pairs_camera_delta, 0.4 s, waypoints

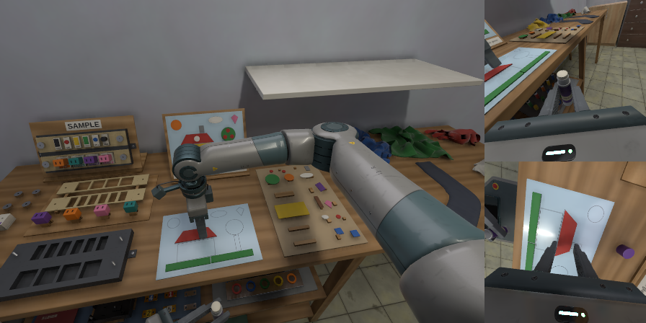R -126 204 652, 0 78 63, -27 -60 75, 43. L -56 379 533, 70 -4 72, 64 49 -60, 27. Base. Head -12 39. Camera 1405, 0 -78 -63

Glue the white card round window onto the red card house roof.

R: position x=+127 y=-18 z=+13 rotation rx=-4.0 ry=-21.9 rz=-16.0 grip=-12 | L: position x=+1 y=+0 z=+0 rotation rx=+0.0 ry=-0.1 rz=+0.1 grip=-26
